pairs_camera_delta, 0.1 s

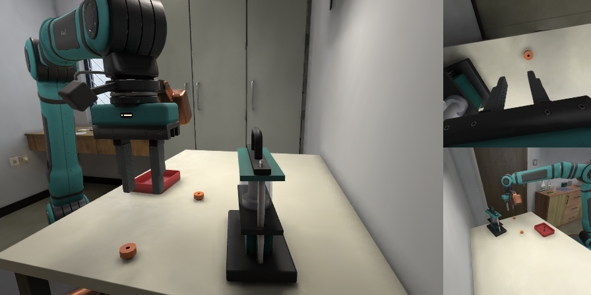R -119 56 348, 2 98 21, -98 -2 17, 37. Camera 1090, -2 -98 -22

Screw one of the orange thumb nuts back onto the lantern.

position x=-29 y=+57 z=+9 rotation rx=+0.1 ry=+1.8 rz=+0.4
